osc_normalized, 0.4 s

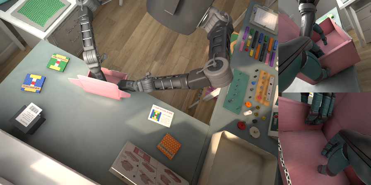R 536 -139 798, 2 1 -100, 51 86 1, 28, tips 15 25 124, 20 68 125, 4 69 125, -13 70 121. L 485 -21 820, 7 -17 -98, -37 91 -18, 15, tips 15 -35 123, 21 -65 125, 4 -66 126, -12 -67 121. Base. Camera 831 167 1814, -36 -8 -93, -53 84 13

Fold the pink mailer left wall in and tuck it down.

[0.005, -0.001, -0.014, 0.000, 0.000, 0.000, 0.40, 0.000, 0.000, 0.000, 0.000, 0.000, 0.000, 0.000, 0.000, 0.000, 0.000, 0.000, 0.000, 0.009, 0.020, 0.009, -0.080, -0.037, -0.003, 1.00, 0.006, -0.009, -0.001, 0.000, 0.020, -0.008, 0.003, 0.013, -0.006, -0.001, 0.015, -0.004, 0.000, 0.000, 0.000]
